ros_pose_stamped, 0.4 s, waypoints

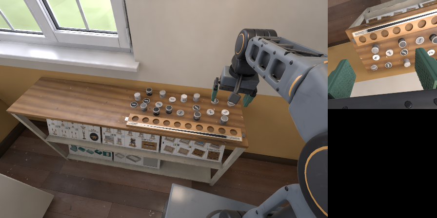R 424 64 335, 0 0 -100, 0 100 0, 94. Base. Camera 12 185 718, 62 16 -77, 25 -97 0
pose: {position: {x: 0.4238, y: 0.0643, z: 0.3348}, orientation: {x: 0.000, y: 1.000, z: 0.000, w: 0.001}}
gripper: {position: 0.0940}
base: {forward: 0.0000, left: 0.0000, turn_left: 0.000}

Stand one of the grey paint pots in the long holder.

pose: {position: {x: 0.4250, y: 0.0658, z: 0.3344}, orientation: {x: 0.000, y: 1.000, z: 0.000, w: 0.000}}
base: {forward: 0.0938, left: 0.0054, turn_left: 0.121}
